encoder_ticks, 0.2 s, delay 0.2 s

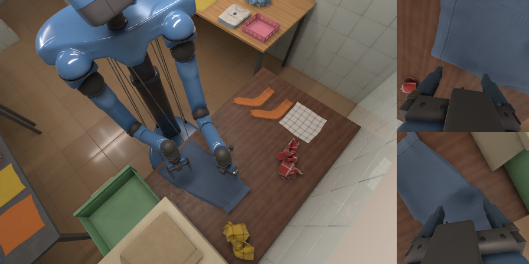R joints -31 8 112 -10 -102 26, 480 -14 129, 34 1 -94, 3 -100 0, 93. L joints -2 21 94 -7 -106 -58, 583 221 122, 17 11 -98, -83 -53 -20, 94. Torso joints 682. Base. Camera 803 49 1232, -42 10 -90, 39 92 -8
1691,2137,3325,1937,885,2343,93,2021,2284,3122,1971,847,1394,94,682,0,0,2048

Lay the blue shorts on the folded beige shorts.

1690,2136,3325,1937,885,2343,93,2022,2284,3121,1972,848,1393,94,682,4,-59,2193
